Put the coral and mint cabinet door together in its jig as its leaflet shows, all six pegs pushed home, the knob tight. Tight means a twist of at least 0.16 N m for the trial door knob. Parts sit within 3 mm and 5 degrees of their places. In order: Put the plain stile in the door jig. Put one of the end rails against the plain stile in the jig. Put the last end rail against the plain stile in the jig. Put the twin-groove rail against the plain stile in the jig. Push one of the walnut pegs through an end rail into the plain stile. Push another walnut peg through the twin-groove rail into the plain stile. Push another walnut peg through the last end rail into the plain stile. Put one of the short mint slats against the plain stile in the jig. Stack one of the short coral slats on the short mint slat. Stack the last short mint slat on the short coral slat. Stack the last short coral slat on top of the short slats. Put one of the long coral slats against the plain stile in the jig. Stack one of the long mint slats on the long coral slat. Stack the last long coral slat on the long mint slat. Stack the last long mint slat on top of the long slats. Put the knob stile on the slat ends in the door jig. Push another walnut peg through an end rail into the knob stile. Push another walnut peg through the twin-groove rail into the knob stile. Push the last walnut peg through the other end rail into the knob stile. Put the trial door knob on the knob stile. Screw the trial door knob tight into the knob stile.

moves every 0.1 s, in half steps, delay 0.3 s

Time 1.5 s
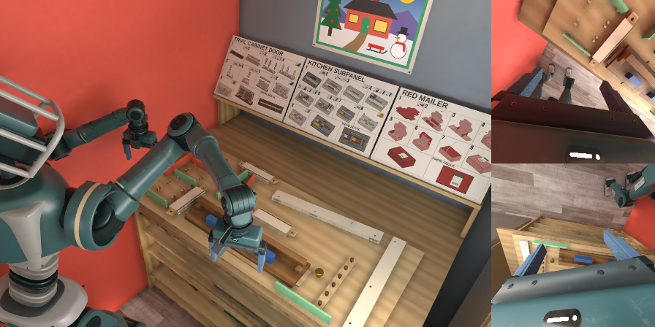C537 R502704414500600500404500527110e465648480 L410729551500600500597500474110e343700532

hold
B500499500
B501496499
B502493498
B503489496
B503486495
B504482494
B505479494
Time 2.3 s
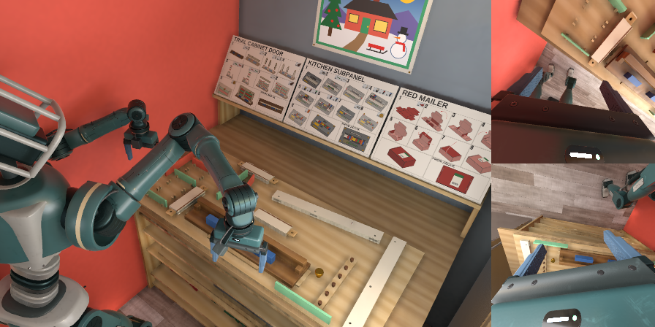C537 R504704414500600500404500527110e468648479 L413729551500600500596500473110e347700532

B506475493
B506473492
B507470490
B507468490
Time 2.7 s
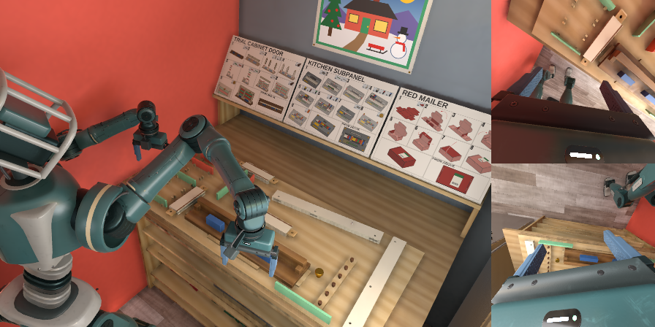C537 R511704411500600500404500529110e478648477 L423729549500600500596500472110e357700532

B508466489
B508465489
B508463488
B508461488
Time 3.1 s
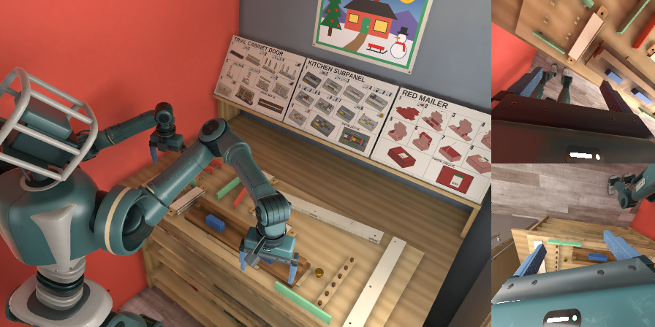C537 R524704406500600500405500531110e492648472 L440729547499600500595500469110e374700531

B509461488
B509461488
B509461488
B509461487
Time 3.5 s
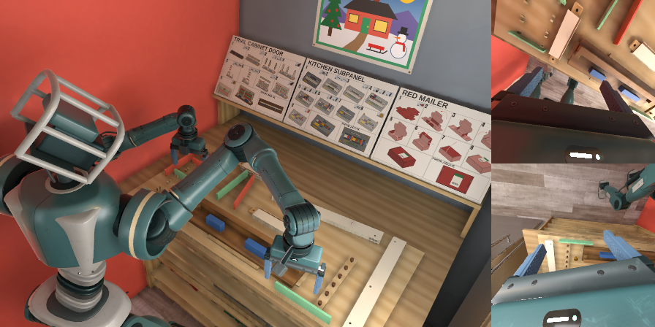C537 R541704398500600500406500535110e510648466 L463729542499600500594501465110e394700529

B509461487
B508462488
B508463489
B508466490
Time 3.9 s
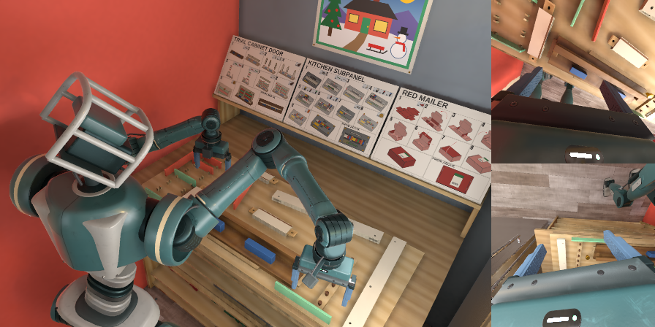C537 R555704391500600500408500538110e529648460 L481729538499600500593500462110e415700527

B508468490
B507470490
B506472491
B506475492
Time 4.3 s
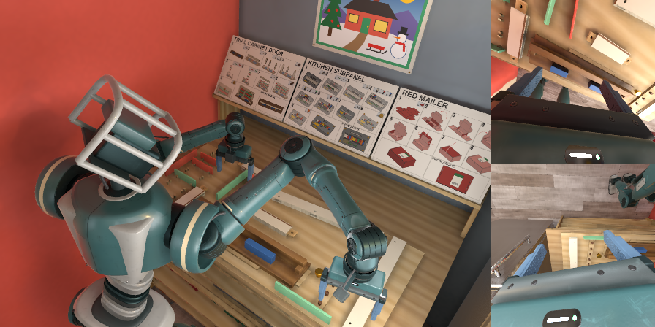C537 R569704383500600500409500541110e545648453 L500729533499600500591501459110e433700524

B505478493
B504481494
B503484495
B503488496
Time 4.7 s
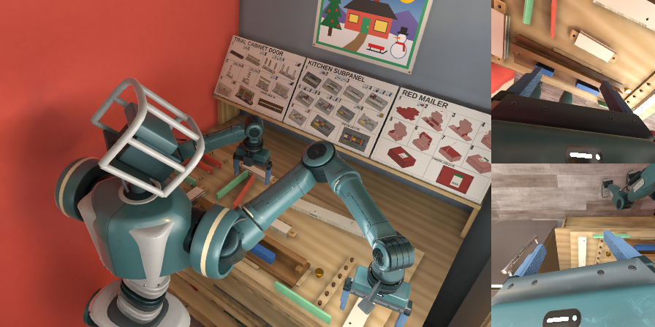C537 R580704377500600500410500544110e556648448 L516729528499600500590501457110e446700521

B502492497
B501495499
hold
hold
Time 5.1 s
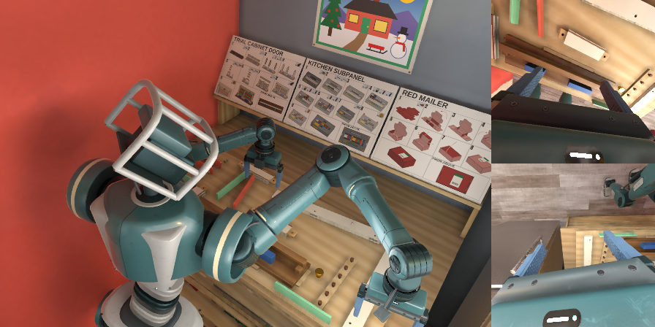C537 R585704374500600500411500545110e562648445 L523729526499600500590501455110e453700520

hold
R506510514500486500460
R512522529500474500460
R514528536500466500460
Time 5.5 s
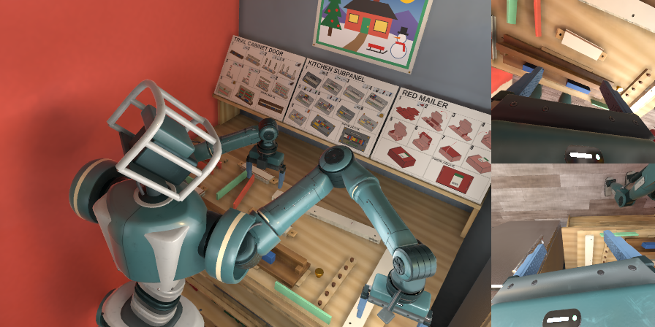C537 R586704374500600500411500545110e562648445 L523729525499600500590500455110e453700520

R516528538500464500500
R516528538500464500500
R516528538500464500500
R516528538500462500500
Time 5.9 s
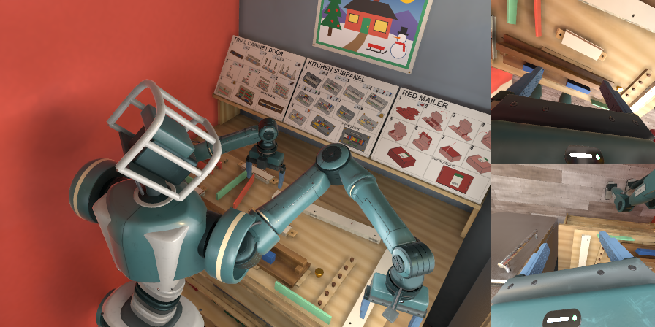C537 R589709381500600500403500523081e560649450 L523729525500600500590500455110e453700520

R516528538500464500500
R516530538500464500500
R518530539500464500500
R516528538500464500500
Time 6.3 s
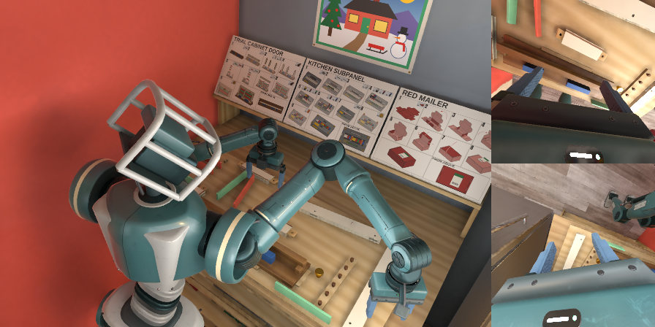C537 R592716389500600500400500496069e557650455 L523729525500600500590500455110e453700520

R516528538500462500500
R516530538500462500500
R518530539500464500500
R518530539500464500500
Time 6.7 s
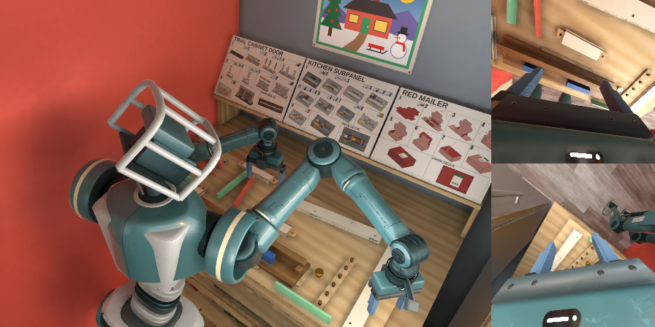C537 R596722397500600500405500469069e555651458 L523729525500600500590500455110e453700520

R515528540500464500500
R516528538500464500500
R516528538500462500500
R516530538500462500500
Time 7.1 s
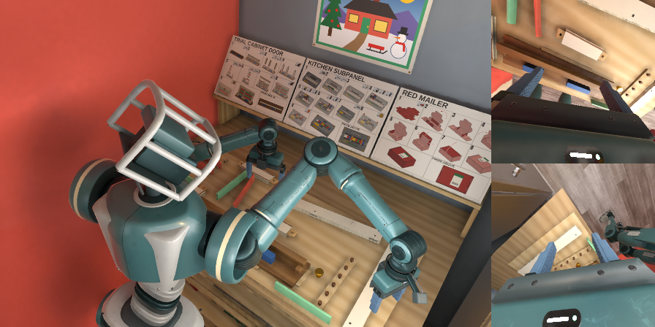C537 R599728405500600500415500447069e553653461 L523729525500600500590500455110e453700520

R516530538500464500500
R518528539500464500500
R518528539502464501500e499502502
R516530538502464501500
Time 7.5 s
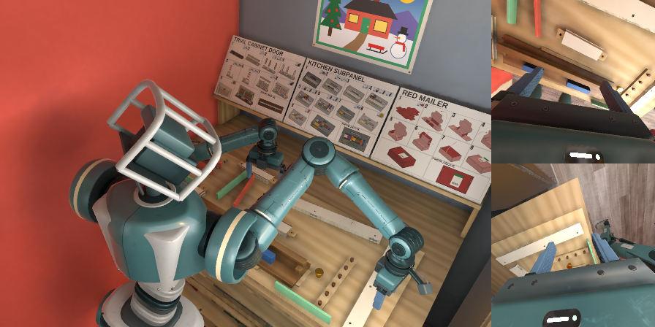C537 R602734413500600500433500426069e552655464 L523729525500600500590500455110e453700520

R516530536500464500500
R516530538500462500500
R516528538500464500500
R518528539501464498500
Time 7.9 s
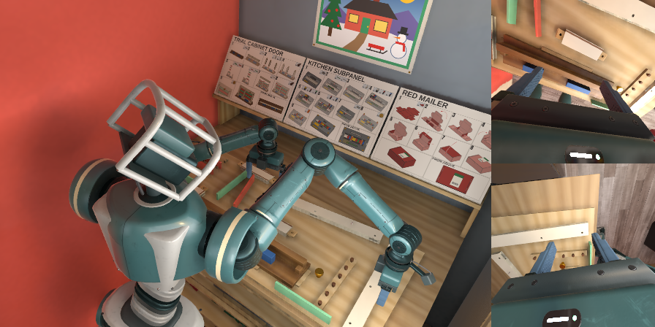C537 R606740421500600500455500411069e552656465 L523729525500600500590500455110e453700520

R518528539500464500500
R515530540500464500500
R516530538502464501500
R518528539502462501500
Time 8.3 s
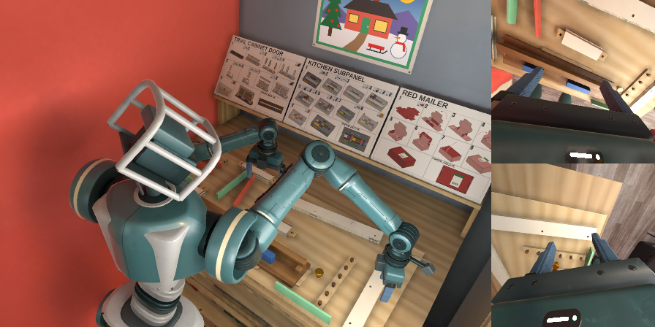C537 R610746430500600500481500402069e552660466 L523729525500600500590500455110e453700520

R516528536500462500500
R516530538500464500500
R516530538500464500500
R518528539500464500500
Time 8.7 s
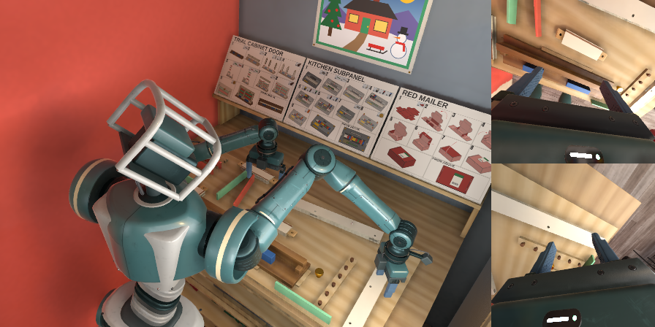C537 R614753439500600500513500401069e553663467 L523729525500600500590500455110e453700520

R516528536500464500500
R516528538502464501500
R516530538502464501500
R518530539501464498500
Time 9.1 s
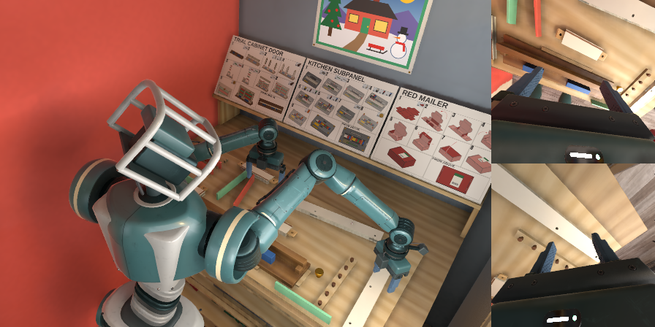C537 R617759446500600499536500407069e555668468 L523729525500600500590500455110e453700520

R518530539501464498500
R518528539500464500500
R516530538500464500500
R515528534500466500500
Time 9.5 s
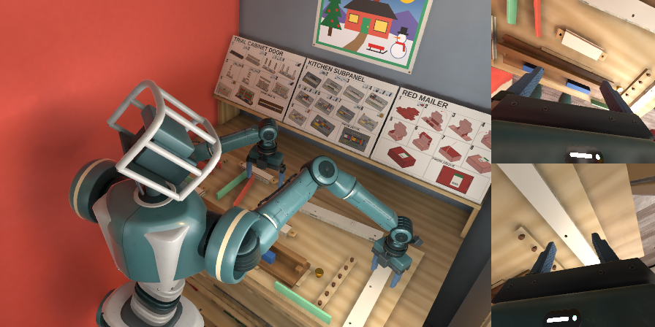C537 R620765455500600500560500420069e556674468 L523729525500600500590500455110e453700520

R514522531502470501500
R509512519502484501500
R503504505
hold
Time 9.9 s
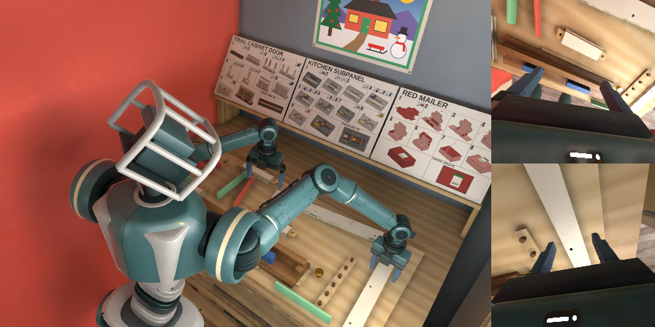C537 R624771462500600499578500438069e559680467 L523729525500600500590500455110e453700520

hold
R496524505501498498500
R493546508
R496554505502500499500e499542504
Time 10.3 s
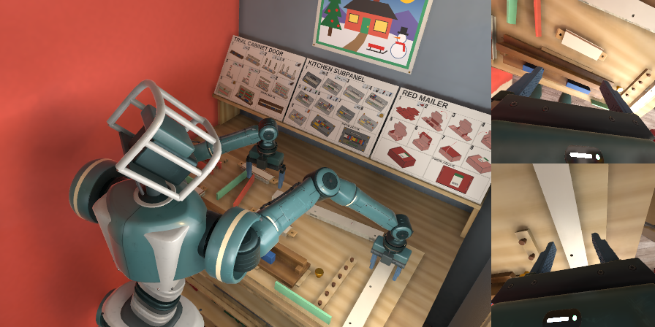C537 R624772464500600500581500441069e559681466 L523729525500600500590500455110e453700520

R500544500e500542500
R500526500
hold
R498502499
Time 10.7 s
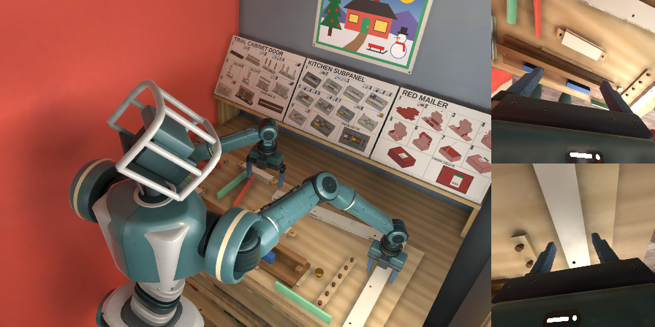C537 R624781465501600501581500442069e559689467 L523729525500600500590500455110e453700520

R501500498500500500460
R500500500500500500460
R500500500500500500460
R500500500500500500460
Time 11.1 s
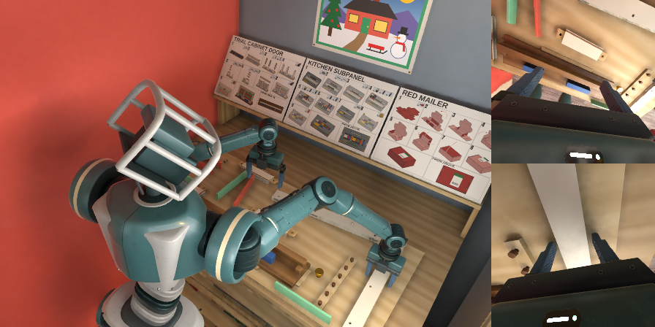C537 R623783465501600501581500442068e559690467 L523729525500600500590500455110e453700520

R500500500500500500490
R500500500500500500490
R500498500500500500490
R500484500
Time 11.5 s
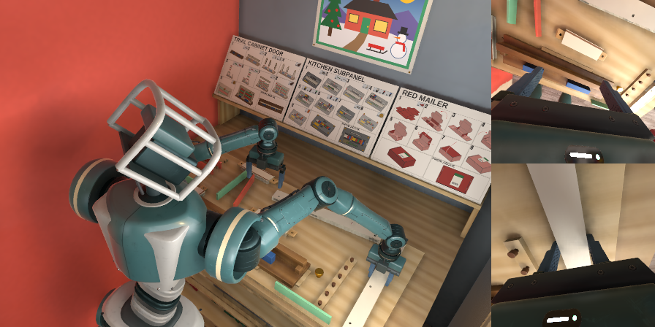C537 R623783465501600501581500442050e559690467 L523729525500600500590500455110e453700520

R500466500
R500442500
R499432502
R500452500
R500482500
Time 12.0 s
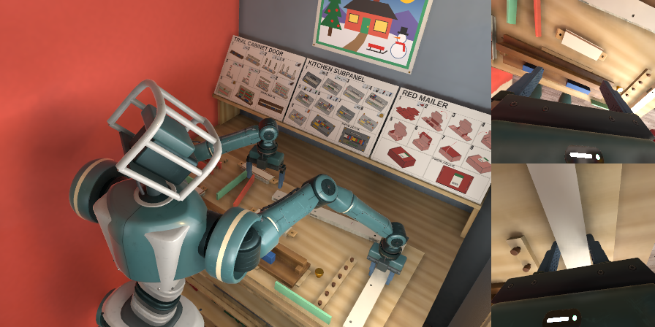C537 R623777465501600501581500442049e558685468 L523729525499600500590501455110e453700520

hold
hold
R508486475487500496500
R516472448473500492500
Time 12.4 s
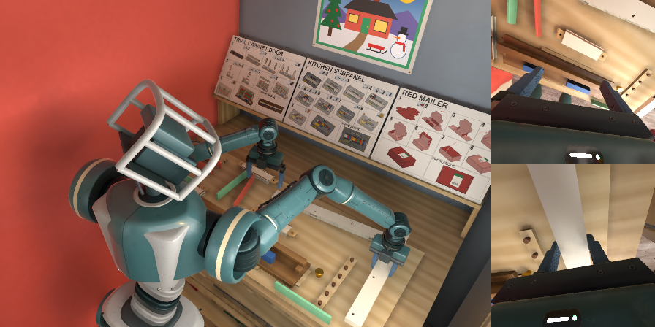C537 R624771465501600501581500442049e557681469 L523729525499600500590501455110e453700520

R517462436466500490500
R516458434466500490500
R516454434464500489500
R513452435464502489500
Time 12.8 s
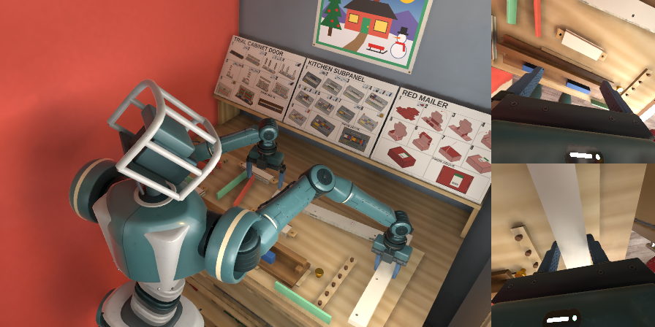C537 R626766456505599485581487443049e555682471 L523729525499600500590500455110e453700520

R510450438464502489500
R508446440464502489500
R505444443464502489500
R504442447464502489500
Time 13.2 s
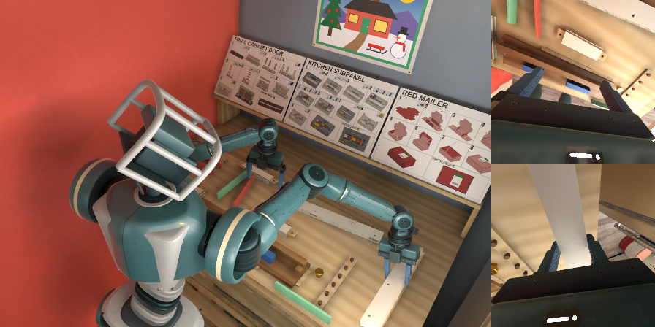C537 R629758444512592463579469447049e551684474 L523729525499600500590501455110e453700520

R500440452464502489500
R497438455464502489500
R496436459464502487500
R493432460464502487500
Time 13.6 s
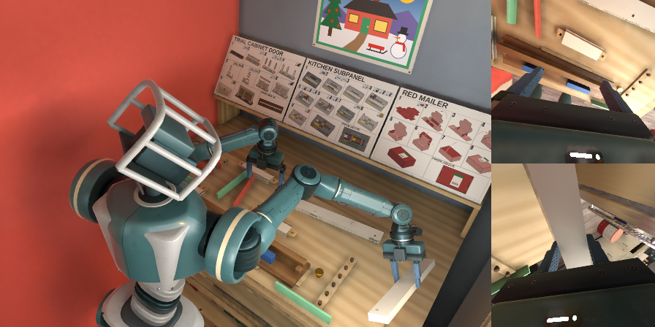C537 R629744430518575437574447459049e546688477 L523729525499600500590501455110e453700520

R491430466464502487500
R488430471464502487500
R486430477464502487500
R485428481464500487500
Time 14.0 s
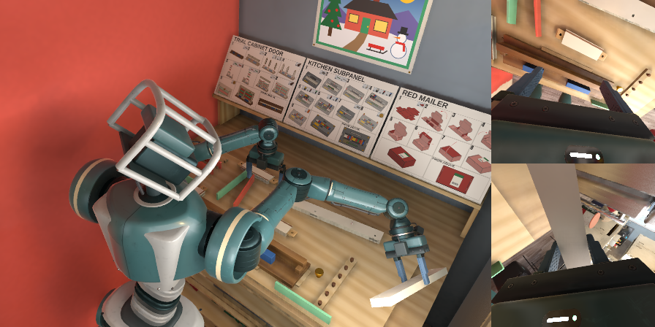C537 R628732423523557421569433471049e541694480 L523729525499600500590501455110e453700520

R484428485464500487500
R480428490464500487500
R478428496464500487500
R479428502464500487500
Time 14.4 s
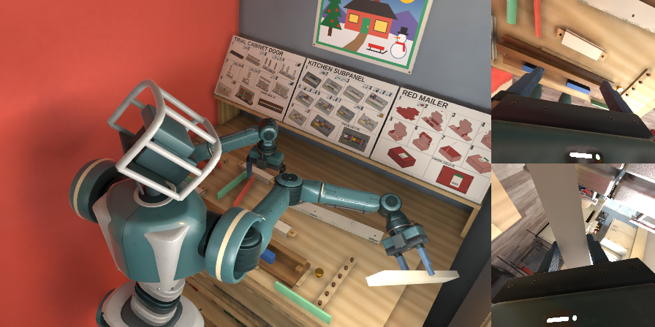C537 R625717418526532409562422490049e536701481 L523729525499600500590501455110e453700520

R475428507464498487500
R474430511465496485500
R474430517465496485500
R472432523464496487500
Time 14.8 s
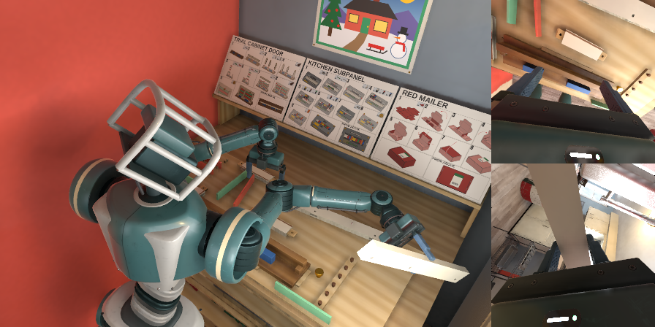C537 R621702417528505404554417511049e530709482 L523729525499600500590501455110e453700520

R470436529464496487500e473536494
R469438533465494485500e473536492
R468440536465494485500
R468442543464492487500
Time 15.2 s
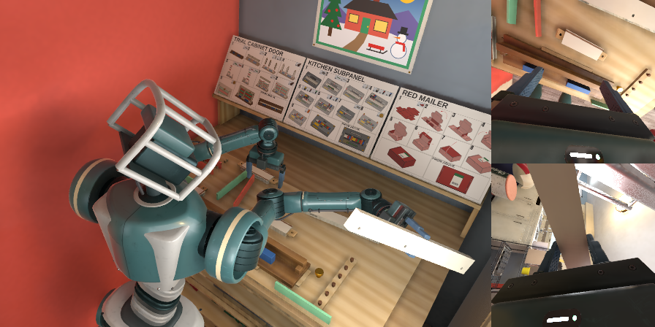C537 R615687422531477408545418535049e524717481 L523729525499600500590501455110e453700520

R467446546466492488500
R466450550466492488500
R464454556466490488500
R464458558467490486500e482550470
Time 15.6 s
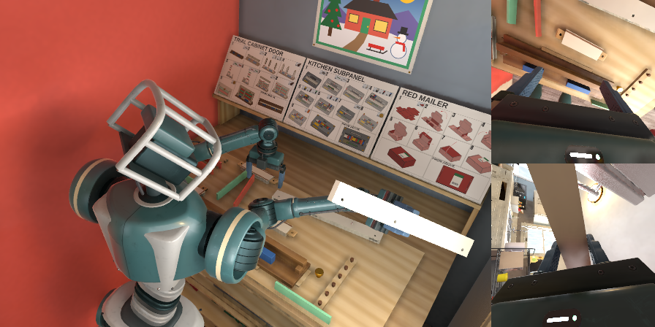C537 R608675430532451419534426558049e518726478 L523729525499600500590501455110e453700520

R463462562467490486500e491560455
R462466564466488488500e497562449
R460470569464486487500e494552452
R460474571466488488500e491540460
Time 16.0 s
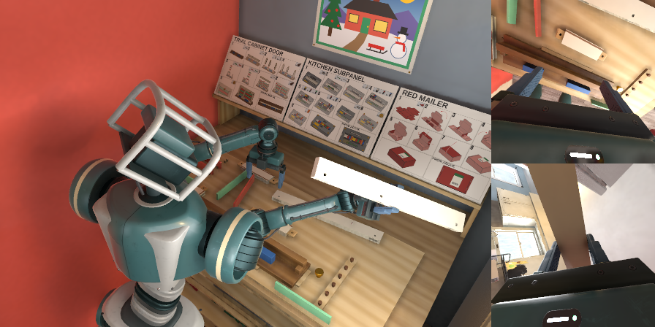C537 R599664444531428438521442578049e514736472 L523729525499600500590500455110e453700520

R459478573466488488500
R457482575466486490500
R455488574467486490500
R454494576468486488500
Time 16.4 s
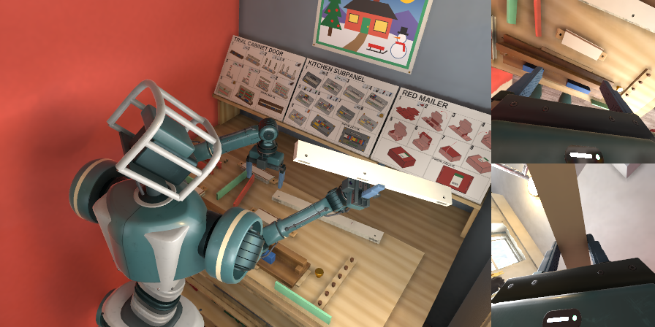C537 R592660458529414458510460591049e512745462 L523728525499600500590500455110e453700520

R454498576468484488500
R453502578466484490500
R452508577467484490500
R448512576467484490500
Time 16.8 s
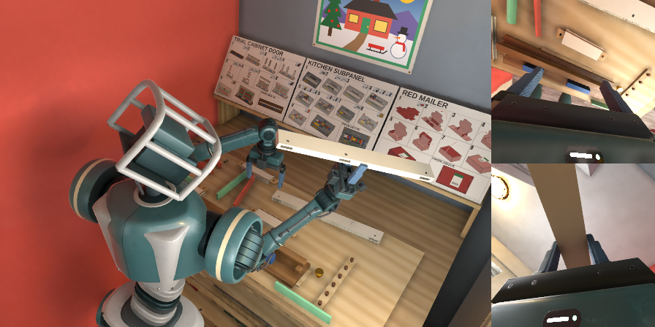C537 R581658476524404487496486599049e511752454 L523729525499600500590500455110e453700520

R447516578467484490500
R446520576468484488500
R445526573468484488500
R445530571467486490500
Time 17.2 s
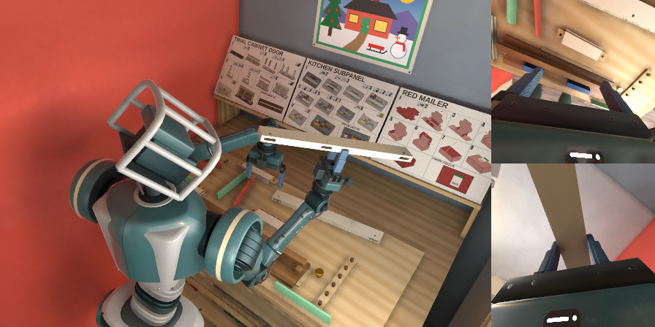C537 R571660491519402511485508599049e512756445 L523729525499600500590500455110e453700520

R443534571466486490500
R444538569468484488500 L495500503500502500460
R442542566468484488500 L476498516498514499460e474496524
R444546562467486490500 L453496530496526499460e449486545
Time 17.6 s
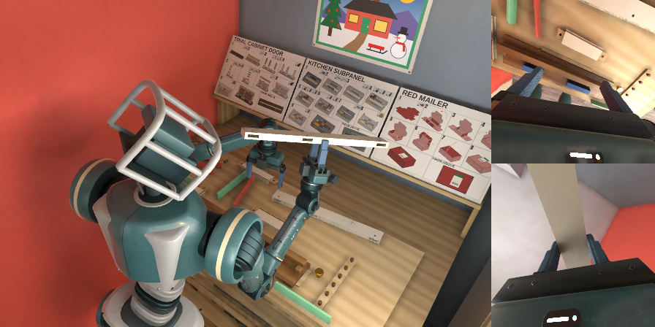C537 R560666507509407535476532592049e516759437 L523729525499600500590500455110e453700520

R440552559466486488500 L437494542497532497460e431484554
R441554555466486488500 L435494543497536497460e426478551
R445560552466488488500 L434494545496538499465e423470546
R446562548468488488500 L440492547496536499500e428464537
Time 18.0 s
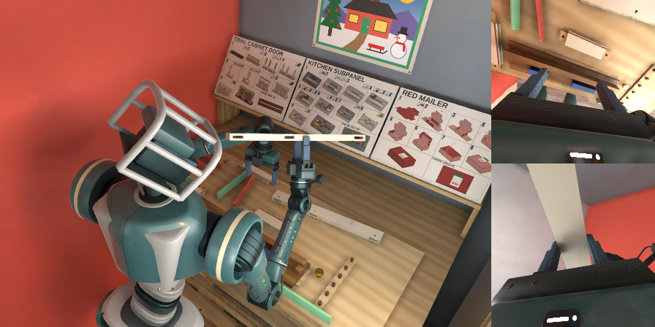C537 R547677521497418557470556578049e524760429 L516728530500600499583499444084e444698528

R446566546467490486500 L450490550497536497500e441464528
R450568541467490484500 L469486547497536497500e464462516
R454576536467492479500 L513482527497536497500e513466498
R456584535466494473500e543476488 L555478504495536496500e557470478
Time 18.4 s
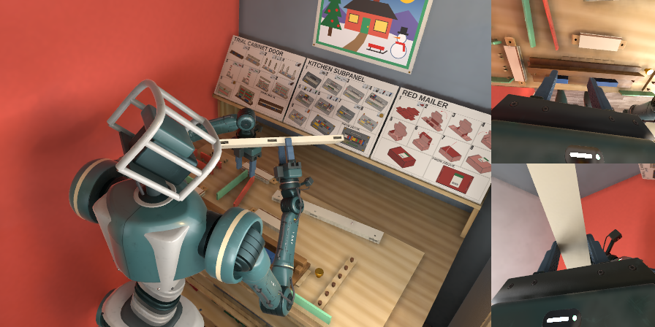C537 R535690533484436575469575558050e534757424 L503727540501600496565496424048e429691536

R449598531464494468490e573456487 L579472482497534497500
R460590528466498469490 L568482477498528501500
R468588522465498471490 L545492482498516499500
R461600524464498473490 L532486476
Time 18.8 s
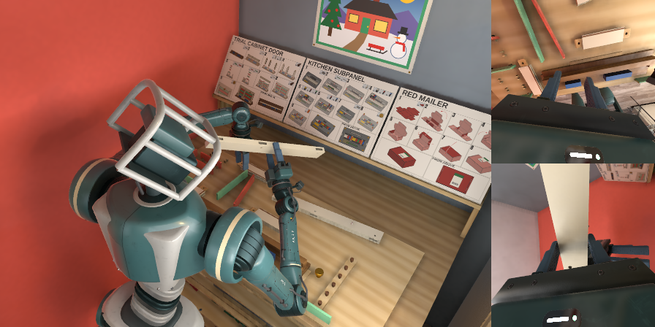C537 R525706540474457586471589536050e544752421 L507725545505600492541491409045e435686534

R469592520466498475490
R473604515466500475500
R480600511467500478500
R486582506472502481500
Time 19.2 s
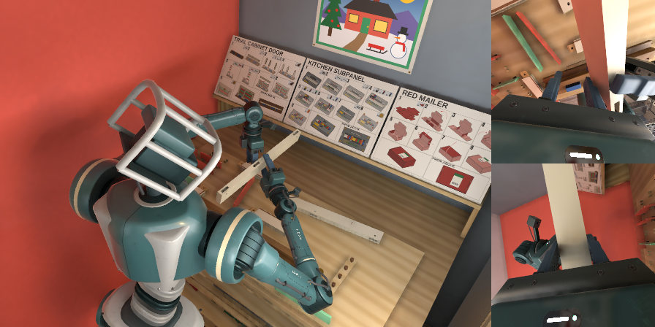C537 R522723543468487594489599510050e562738420 L511727546499600494533495406042e440686531

R488562505482500484500
hold
L501500498
R499494502500500500500
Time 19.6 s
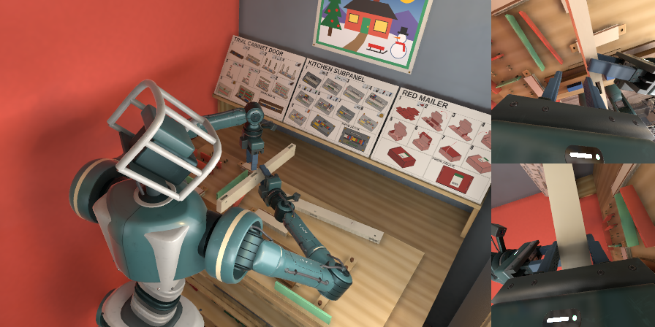C537 R521740544468508594501600492050e569727424 L514724543502600493531493405045e442684530

hold
hold
hold
hold
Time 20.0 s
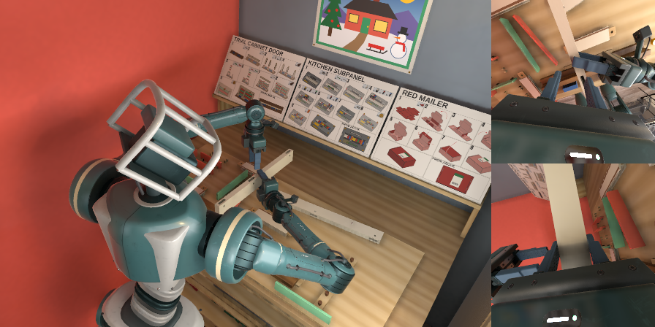C537 R521739545468509594503600492050e569726425 L514723542503600492532491406045e441684530

L501504496499488502500
L502508494499476504500
L502508492499470504500
L503508490499468502500
L503510490499466502500
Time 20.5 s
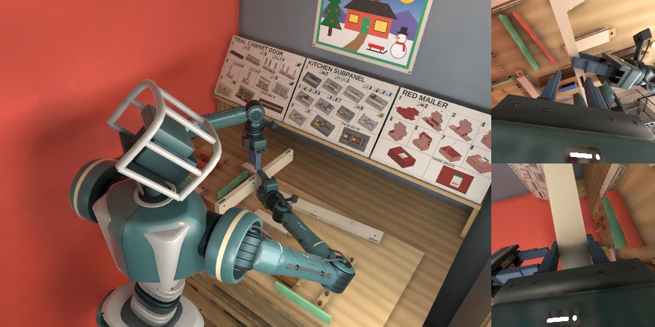C537 R521739545468509594503600492050e569726425 L514724542503600492540491409045e442685530

L502510492499466504500
L503508490499468504500
L503508490499468504500
L503510490499472502500
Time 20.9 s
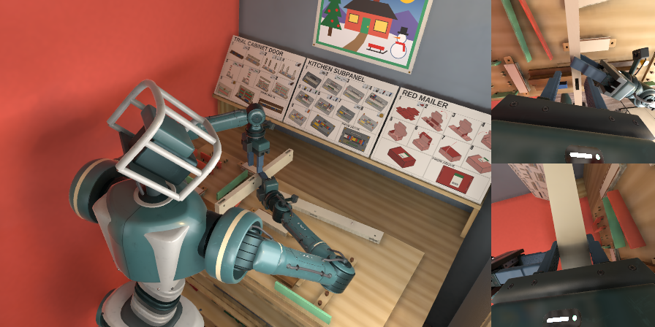C537 R521739545468509594503600492050e569726425 L515726540502600492561492422045e442686530

L502514492499476502500
L502522494499486502500
L501528496499494502500
R498494499 L499536498
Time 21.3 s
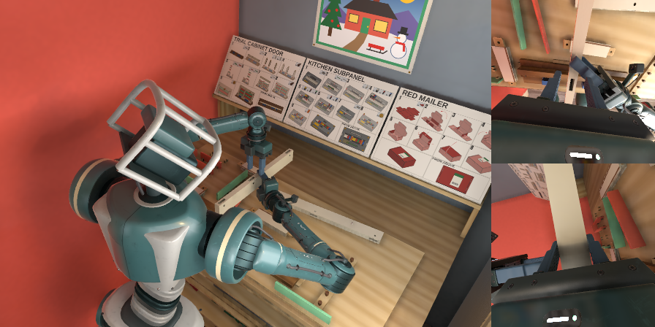C537 R521739545468509594503600492050e569726425 L515728538502600492577493436045e442688530

R498488501502500501500 L499542498500500500460e497514503
L498536499501500502460e500512500
R497474503 L496530501503500505460e501512498
Le502512499
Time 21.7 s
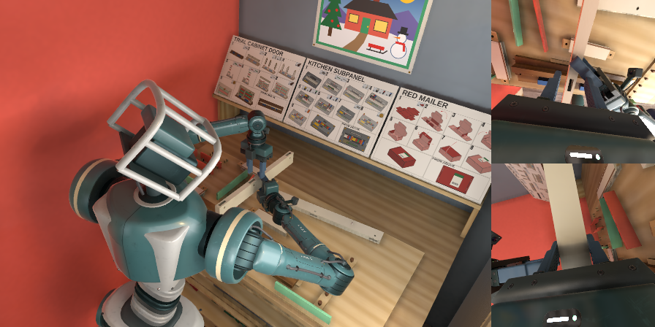C537 R521743544468510594503599491050e568728424 L516732537504600491578492438040e441690530

hold
hold
hold
hold
